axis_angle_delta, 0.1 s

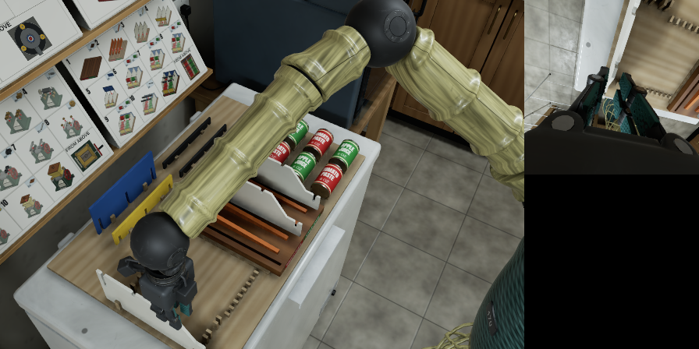R 786 81 1015, 0 -1 -100, -39 -92 1, 20. Camera 600 485 1884, 6 -66 -75, -99 -14 4

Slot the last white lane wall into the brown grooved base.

position: 1.1 -0.5 -0.7
